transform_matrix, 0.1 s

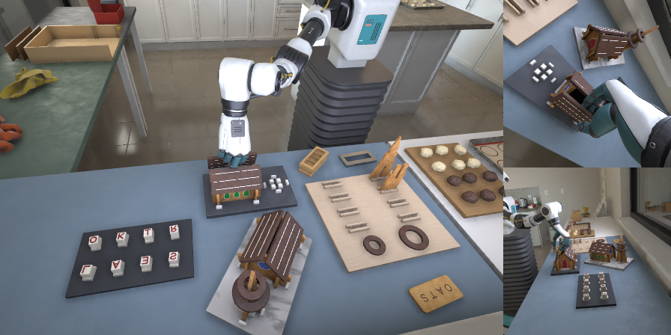R 531 -602 126, -36 -16 -92, 93 5 -37, 23, tips 11 19 125, 21 56 124, 3 57 123, -10 40 66, -21 39 59. Base. Camera 1072 -681 624, -69 17 -70, 20 98 4
matrix: -0.104 0.929 -0.356 0.531 0.985 0.048 -0.163 -0.602 -0.135 -0.368 -0.920 0.126; gripper: 0.023; thumb: 0.011 0.019 0.125; index: 0.021 0.056 0.124; middle: 0.003 0.057 0.123; ring: -0.010 0.040 0.066; little: -0.021 0.039 0.059
base: 0.000 0.000 0.000

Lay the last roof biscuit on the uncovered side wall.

matrix: -0.104 0.928 -0.358 0.533 0.986 0.048 -0.162 -0.603 -0.133 -0.370 -0.919 0.128; gripper: 0.025; middle: 0.002 0.061 0.124
